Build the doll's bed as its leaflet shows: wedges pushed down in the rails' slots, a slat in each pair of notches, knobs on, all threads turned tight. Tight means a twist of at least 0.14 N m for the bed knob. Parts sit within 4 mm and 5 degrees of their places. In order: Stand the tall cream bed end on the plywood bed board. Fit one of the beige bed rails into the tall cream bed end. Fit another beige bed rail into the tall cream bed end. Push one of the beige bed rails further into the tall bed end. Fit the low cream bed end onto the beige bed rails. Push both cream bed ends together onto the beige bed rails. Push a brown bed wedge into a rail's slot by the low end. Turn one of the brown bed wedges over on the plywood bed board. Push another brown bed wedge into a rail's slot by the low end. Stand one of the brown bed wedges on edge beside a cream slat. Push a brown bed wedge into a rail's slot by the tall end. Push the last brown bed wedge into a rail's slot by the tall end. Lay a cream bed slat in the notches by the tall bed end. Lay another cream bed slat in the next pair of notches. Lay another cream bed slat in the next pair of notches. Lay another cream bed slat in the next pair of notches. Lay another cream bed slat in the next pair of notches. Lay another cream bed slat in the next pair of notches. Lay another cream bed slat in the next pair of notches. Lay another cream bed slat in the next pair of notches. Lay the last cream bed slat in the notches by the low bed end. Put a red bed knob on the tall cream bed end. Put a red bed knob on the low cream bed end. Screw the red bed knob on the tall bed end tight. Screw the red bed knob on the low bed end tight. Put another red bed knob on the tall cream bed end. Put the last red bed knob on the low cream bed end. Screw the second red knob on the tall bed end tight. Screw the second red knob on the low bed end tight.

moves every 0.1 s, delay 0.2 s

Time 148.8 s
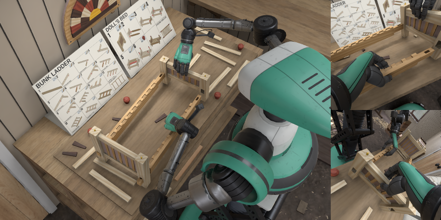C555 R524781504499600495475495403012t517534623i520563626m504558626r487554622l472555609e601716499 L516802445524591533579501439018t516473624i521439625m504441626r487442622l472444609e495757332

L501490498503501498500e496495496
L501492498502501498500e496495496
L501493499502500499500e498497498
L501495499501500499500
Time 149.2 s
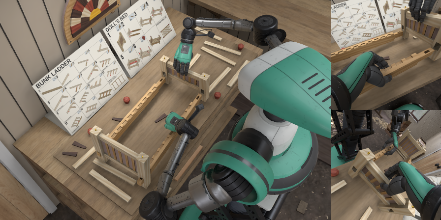C555 R524781504499600495475495403012t518534623i520563626m504558626r487554621l472555609e601716499 L516800444526590535579502438018t516473624i521439626m504441626r487442622l472444609e494757331

hold
L501497500
R501498499 L501496500
hold
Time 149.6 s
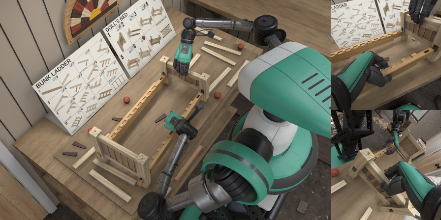C555 R524781504499600495475495403012t518534623i520563626m504558626r487554621l472555609e601715499 L516798444527589537578502438018t516473624i521439626m504441626r487442622l472444609e494756330

L501498499
hold
hold
hold
R497498495 L501497499501500499500
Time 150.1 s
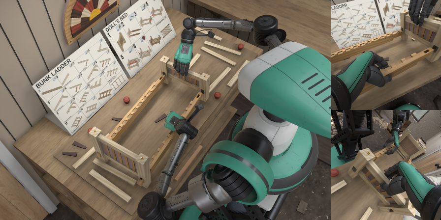C555 R524781503499600495475495403012t518534623i520563626m504558626r487554621l472555609e601715499 L517798444527589537578502438018t516473624i521439626m504441626r487442622l472444609e494756330

R495498491 L502496498
R496498492
L501497499
hold
hold
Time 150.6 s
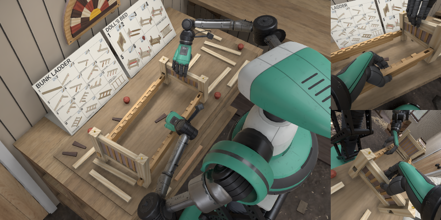C555 R522781501499600496475496403011t519535623i520564626m504558626r487553621l472555609e601716499 L517797444528589537578502438018t516473624i521439626m504441626r487442622l472444609e494756329

hold
R501498499 L500498500
R502498500
hold
hold
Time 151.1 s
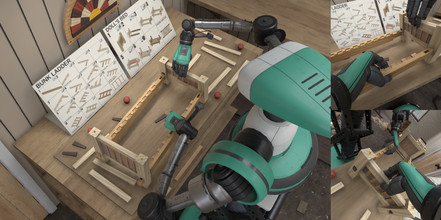C555 R522781501499600496475496403011t519535623i520564626m504558626r487553621l472555609e601716499 L517797444528589537578502438018t516473624i521439626m504441626r487442622l472444609e494756329

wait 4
L501497499
R500498499
R499498498
R499498497
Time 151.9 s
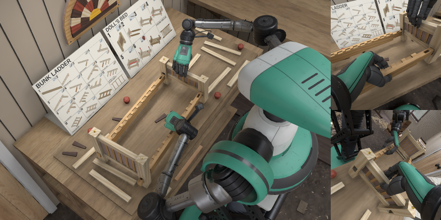C555 R523781501499600495475495403011t519535623i520564626m504558626r487553621l472555609e601716499 L517797444528589537578502438018t516473624i521439626m504441626r487442622l472444609e494756329

R499498496
R498499496e499497500
R497499495e498497500
R497498494e498499500
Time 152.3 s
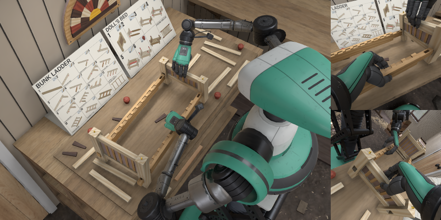C555 R522781500499600496475496403011t519535623i520564626m504558626r487553621l472555609e601716499 L517797444528589537578502438018t516473624i521439626m504441626r487442622l472444609e494756329

R497497494e499499500
R497498493e499500500
R498499494499500501500
R501498500500500500500 L500498499
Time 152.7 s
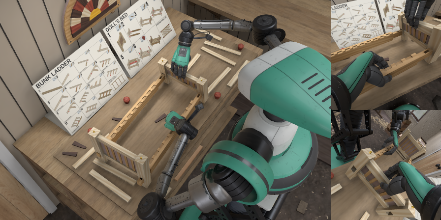C555 R521781499500600496475496403011t519535623i520564627m504559626r487554622l472555609e600715499 L517797444528589537578502438018t516473624i521439626m504440626r487442623l472444609e494756329

hold
hold
hold
hold
